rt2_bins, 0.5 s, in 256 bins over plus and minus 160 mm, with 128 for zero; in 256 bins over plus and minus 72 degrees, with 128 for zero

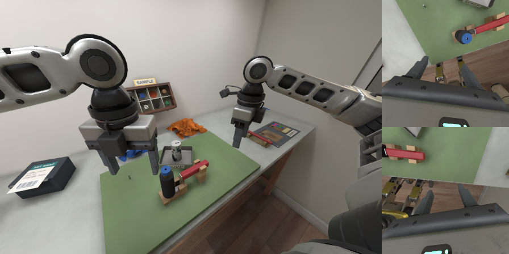R 336 -351 1021, 0 0 -100, 41 -91 0, 60. L 349 -31 1045, 1 0 -100, -48 -88 -1, 80. Base. Camera 119 -44 1268, 75 -42 -51, -49 -87 0

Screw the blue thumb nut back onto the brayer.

0 128 128 128 128 128 128 115 118 154 137 128 128 128 70 128 128 128
